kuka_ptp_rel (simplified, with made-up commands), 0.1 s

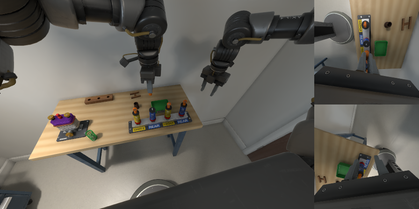R joints 126 48 -126 109 -76 20 25, 488 -382 197, 0 0 -100, -86 -50 0, 45. L joints 126 -13 -110 77 -69 40 74, 491 -77 269, 1 0 -100, 95 -30 1, 7. Torso joints 741. Base. Camera 125 -20 585, 64 -15 -75, -23 -97 0

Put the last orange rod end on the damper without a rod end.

R: PTP_REL {A1 0.19, A2 0.21, A3 0.01, A4 0.19, A5 -0.09, A6 0.02, A7 -0.02}
L: PTP_REL {A1 -1.83, A2 -0.11, A3 -0.38, A4 0.93, A5 0.85, A6 -2.20, A7 1.50}
L: GRIP(0.4)
